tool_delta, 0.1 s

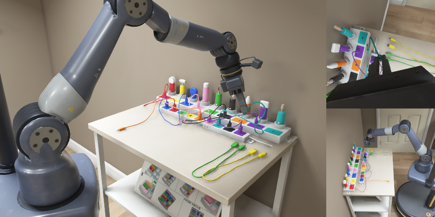R 268 343 857, 37 92 -9, -24 0 -97, 11. Base. Camera 481, 0 37 93, 100 0 0

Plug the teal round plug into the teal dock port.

R544480529503519494489 B500500500
